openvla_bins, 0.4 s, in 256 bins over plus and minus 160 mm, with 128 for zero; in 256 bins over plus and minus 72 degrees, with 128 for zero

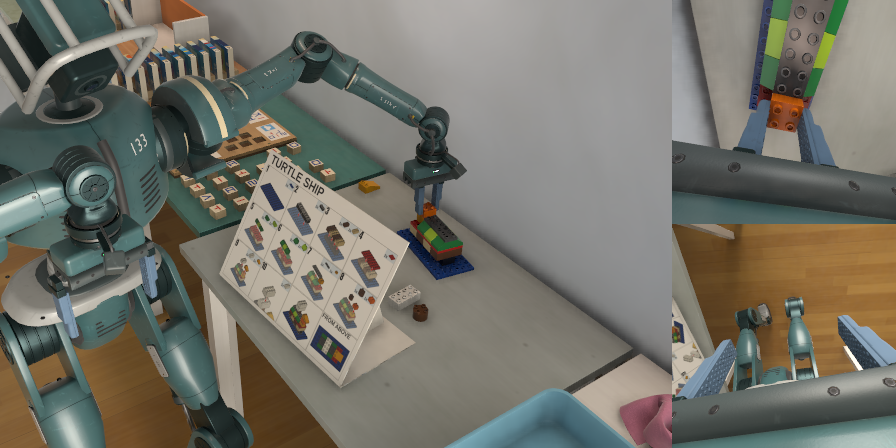R -307 113 1031, -1 82 57, -73 39 -57, 110. L 208 -40 1719, 0 83 56, -92 22 -33, 30. Base. Camera 1795, 1 -82 -57

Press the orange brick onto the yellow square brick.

128 128 128 128 128 128 255 128 134 132 128 128 128 40 128 128 128
